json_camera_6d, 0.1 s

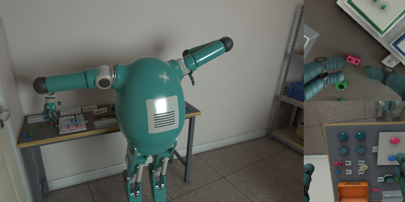R 259 -125 1653, -1 92 38, -92 15 -37, 126, tips 0 -75 146, 12 74 147, -12 74 147. L -703 142 1480, -12 95 30, 86 25 -45, 29, tips 0 24 129, 12 -22 131, -12 -22 131. Base. Camera 722, 1 -93 -38
{"right": {"position": [0.259, -0.125, 1.653], "rotation": [0.401, 0.351, -0.846, -0.916, 0.148, -0.373], "gripper": 0.126, "thumb": [0.000, -0.075, 0.146], "index": [0.012, 0.074, 0.147], "middle": [-0.012, 0.074, 0.147]}, "left": {"position": [-0.703, 0.142, 1.480], "rotation": [0.500, -0.207, 0.841, 0.858, 0.251, -0.448], "gripper": 0.029, "thumb": [0.000, 0.024, 0.129], "index": [0.012, -0.022, 0.131], "middle": [-0.012, -0.022, 0.131]}, "base": [0.000, 0.000, 0.000]}

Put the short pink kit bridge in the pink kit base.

{"right": {"position": [0.259, -0.125, 1.653], "rotation": [0.401, 0.351, -0.846, -0.916, 0.148, -0.373], "gripper": 0.126, "thumb": [0.000, -0.075, 0.146], "index": [0.012, 0.074, 0.147], "middle": [-0.012, 0.074, 0.147]}, "left": {"position": [-0.703, 0.145, 1.481], "rotation": [0.499, -0.207, 0.842, 0.858, 0.251, -0.447], "gripper": 0.029, "thumb": [0.000, 0.024, 0.129], "index": [0.012, -0.023, 0.131], "middle": [-0.012, -0.022, 0.131]}, "base": [0.000, 0.000, 0.000]}
